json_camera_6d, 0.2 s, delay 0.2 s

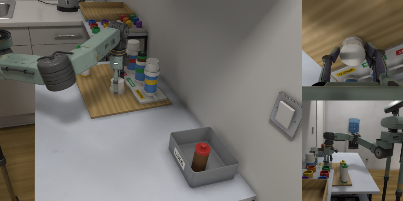R -151 -74 1226, -8 85 53, 7 -52 85, 71. Base. Camera 652, 8 -84 -53
{"arm": {"position": [-0.151, -0.074, 1.226], "rotation": [-0.994, -0.107, 0.021, 0.074, -0.524, 0.849], "gripper": 0.071}, "base": [0.000, 0.000, 0.000]}

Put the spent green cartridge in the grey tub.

{"arm": {"position": [-0.150, -0.084, 1.220], "rotation": [-0.994, -0.105, 0.019, 0.072, -0.524, 0.848], "gripper": 0.076}, "base": [0.000, 0.000, 0.000]}
